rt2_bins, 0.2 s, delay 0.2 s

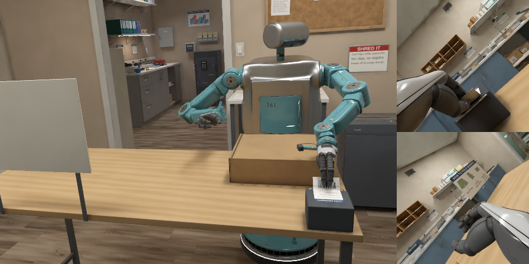R 493 -261 203, 83 56 0, 56 -83 0, 30, tips 15 24 124, 21 69 126, 4 69 125. L 801 142 95, 60 0 -80, -80 0 -60, 0, tips 15 -42 122, 20 -54 124, 4 -55 124. Base. Camera 1791 21 536, -93 -25 -27, -24 97 -7

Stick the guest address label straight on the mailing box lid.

0 128 128 128 128 128 128 177 128 128 128 128 128 128 128 128 128 130 128 132 128 128 128 255 128 128 128 128 128 128 128 128 128 128 128 128
